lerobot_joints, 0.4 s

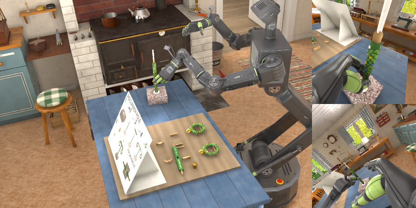R joints 22 55 16 124 90 -58 70, 443 -239 312, 23 95 -24, 97 -20 12, 96, tips 15 -12 123, 21 106 124, 4 106 125, -13 107 122, -28 104 102. L joints 73 1 -60 68 8 -96 129, 686 24 133, 63 -25 -73, -36 -93 1, 15, tips 15 -32 124, 24 -61 126, 6 -62 125, -10 -43 56, -22 -41 51. Torso joints 367. Base. Camera 524 1885 1199, 8 -83 -55, -100 -3 -9
{"right_j1.pos": 22.2, "right_j2.pos": 55.3, "right_j3.pos": 16.4, "right_j4.pos": 124.0, "right_j5.pos": 89.7, "right_j6.pos": -57.8, "right_j7.pos": 69.5, "right_grip.pos": 100, "right_thumb_x.pos": 14.9, "right_thumb_y.pos": -12.1, "right_thumb_z.pos": 123.1, "right_index_x.pos": 21.1, "right_index_y.pos": 105.6, "right_index_z.pos": 124.2, "right_middle_x.pos": 3.9, "right_middle_y.pos": 106.3, "right_middle_z.pos": 125.3, "right_ring_x.pos": -12.6, "right_ring_y.pos": 106.7, "right_ring_z.pos": 121.6, "right_little_x.pos": -28.1, "right_little_y.pos": 104.4, "right_little_z.pos": 102.2, "left_j1.pos": 72.9, "left_j2.pos": 1.0, "left_j3.pos": -60.1, "left_j4.pos": 67.5, "left_j5.pos": 7.8, "left_j6.pos": -95.9, "left_j7.pos": 128.8, "left_grip.pos": 15, "left_thumb_x.pos": 15.3, "left_thumb_y.pos": -31.8, "left_thumb_z.pos": 124.2, "left_index_x.pos": 24.0, "left_index_y.pos": -60.7, "left_index_z.pos": 125.6, "left_middle_x.pos": 6.1, "left_middle_y.pos": -62.1, "left_middle_z.pos": 125.1, "left_ring_x.pos": -9.9, "left_ring_y.pos": -43.1, "left_ring_z.pos": 56.2, "left_little_x.pos": -21.8, "left_little_y.pos": -41.4, "left_little_z.pos": 51.3, "t1.pos": 367.2, "forward.pos": 0.0, "left.pos": 0.0, "turn_left.pos": 0.0}

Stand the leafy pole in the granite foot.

{"right_j1.pos": 22.2, "right_j2.pos": 55.3, "right_j3.pos": 16.3, "right_j4.pos": 123.9, "right_j5.pos": 89.7, "right_j6.pos": -57.8, "right_j7.pos": 69.5, "right_grip.pos": 100, "right_thumb_x.pos": 14.9, "right_thumb_y.pos": -12.0, "right_thumb_z.pos": 123.1, "right_index_x.pos": 21.1, "right_index_y.pos": 105.6, "right_index_z.pos": 124.2, "right_middle_x.pos": 3.9, "right_middle_y.pos": 106.3, "right_middle_z.pos": 125.3, "right_ring_x.pos": -12.6, "right_ring_y.pos": 106.7, "right_ring_z.pos": 121.6, "right_little_x.pos": -28.2, "right_little_y.pos": 104.3, "right_little_z.pos": 102.2, "left_j1.pos": 73.0, "left_j2.pos": 0.9, "left_j3.pos": -60.0, "left_j4.pos": 66.9, "left_j5.pos": 7.9, "left_j6.pos": -95.5, "left_j7.pos": 128.7, "left_grip.pos": 1, "left_thumb_x.pos": 15.3, "left_thumb_y.pos": -34.1, "left_thumb_z.pos": 123.7, "left_index_x.pos": 23.4, "left_index_y.pos": -59.1, "left_index_z.pos": 124.9, "left_middle_x.pos": 6.1, "left_middle_y.pos": -61.4, "left_middle_z.pos": 125.2, "left_ring_x.pos": -10.1, "left_ring_y.pos": -43.3, "left_ring_z.pos": 56.1, "left_little_x.pos": -21.1, "left_little_y.pos": -40.6, "left_little_z.pos": 52.1, "t1.pos": 367.2, "forward.pos": 0.1, "left.pos": 0.1, "turn_left.pos": 0.0}
